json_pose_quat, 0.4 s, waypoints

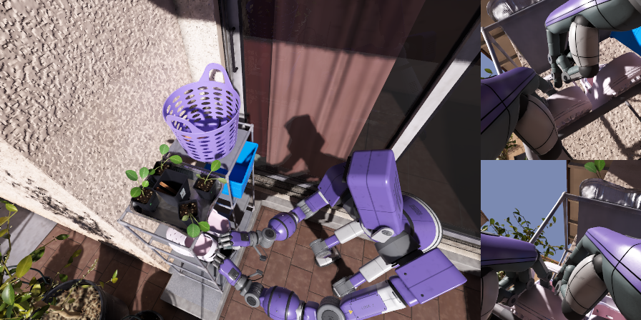R 666 -228 777, 92 -24 -31, 30 -8 95, 0, tips 22 44 80, 17 48 124, 6 43 75, -10 40 66. L 689 -211 722, 44 -79 -43, -20 38 -90, 69, tips 16 25 118, 21 -84 125, 5 -35 76, -9 -33 67. Camera 654 128 1826, -20 -56 -80, -92 40 -5
{"right": {"position": [0.666, -0.228, 0.777], "rotation": [0.464, 0.642, 0.494, 0.358], "gripper": 0.000, "thumb": [0.022, 0.044, 0.080], "index": [0.017, 0.048, 0.124], "middle": [0.006, 0.043, 0.075], "ring": [-0.010, 0.040, 0.066]}, "left": {"position": [0.689, -0.211, 0.722], "rotation": [0.137, -0.212, 0.818, -0.517], "gripper": 0.069, "thumb": [0.016, 0.025, 0.118], "index": [0.021, -0.084, 0.125], "middle": [0.005, -0.035, 0.076], "ring": [-0.009, -0.033, 0.067]}}

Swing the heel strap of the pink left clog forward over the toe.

{"right": {"position": [0.678, -0.240, 0.798], "rotation": [0.429, 0.670, 0.507, 0.331], "index": [0.017, 0.046, 0.124], "ring": [-0.010, 0.040, 0.067]}, "left": {"position": [0.688, -0.213, 0.711], "rotation": [0.132, -0.214, 0.830, -0.498], "gripper": 0.057, "thumb": [0.015, 0.025, 0.118], "index": [0.021, -0.081, 0.125], "middle": [0.006, -0.034, 0.077], "ring": [-0.010, -0.033, 0.067]}}
